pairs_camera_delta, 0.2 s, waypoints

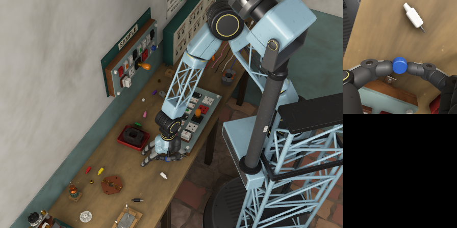R -17 205 1809, -2 64 77, -100 -1 -1, 20, tips 0 -23 157, 30 110 169, 0 20 159, -30 109 168. Camera 2347, 1 -64 -77

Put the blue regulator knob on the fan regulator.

position x=+22 y=-54 z=-6 rotation rx=-0.1 ry=+7.4 rz=+8.2 grip=-15 thumb thumb_x=+0 thumb_y=+4 thumb_z=-1 index index_x=+0 index_y=-7 index_z=+4 middle middle_x=+0 middle_y=-7 middle_z=-3 ring ring_x=+0 ring_y=-8 ring_z=+5
